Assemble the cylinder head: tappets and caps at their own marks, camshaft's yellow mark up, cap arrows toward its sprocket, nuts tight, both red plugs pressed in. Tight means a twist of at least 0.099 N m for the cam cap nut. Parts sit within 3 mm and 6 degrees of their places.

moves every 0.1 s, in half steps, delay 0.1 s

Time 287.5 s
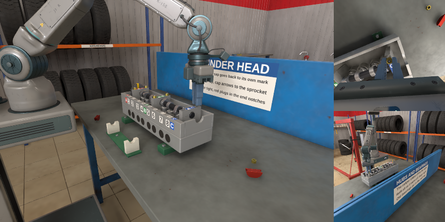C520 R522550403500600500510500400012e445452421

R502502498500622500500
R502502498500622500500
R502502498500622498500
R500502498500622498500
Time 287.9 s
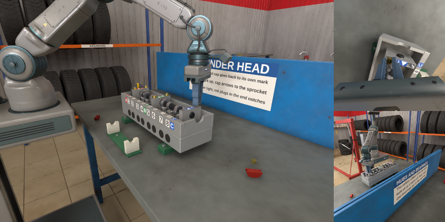C520 R522550403500600499430499429012e447454428

R500502498502620500500
R500502498502620500500
R500502498500622500500
R498502498500622500500
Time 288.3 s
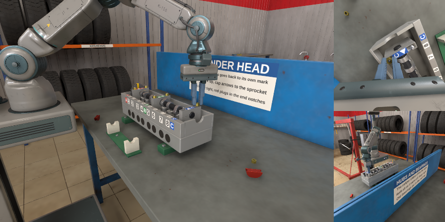C520 R523550403500600500400500508012e448457434

R498504498500622500500
R498504498500622500500e509524537
R498504498500620500500
R496504497500594502500
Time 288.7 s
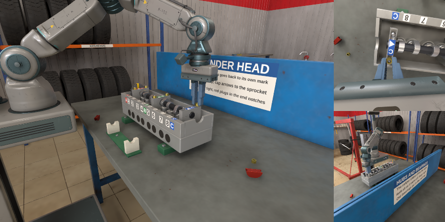C520 R523550403500600500442500581012e449461441

R496504499500550502500
hold
hold
hold
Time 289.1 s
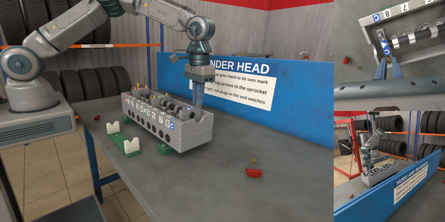C520 R523550403500600500461500592012e450462443

R496504499500498500510
R496504499500498500509
hold
R500500500
R500500500500474502500
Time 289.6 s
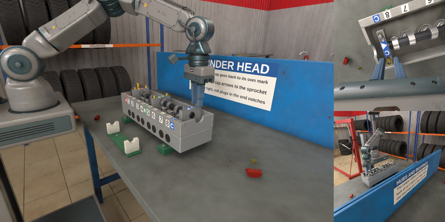C520 R523550403500600500461500592021e450462443

R500500500500428502500
R500498498500392500500
R500498498500380500500
R498500500500378500500
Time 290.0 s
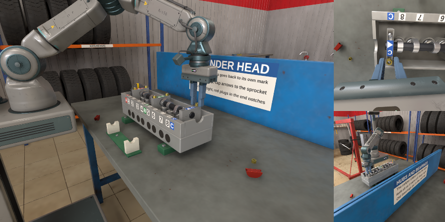C520 R523550403500600500419500558021e449459438

R500500500500378500500
R500498500500378500500
R500498500498380500500
R500500500498380500500
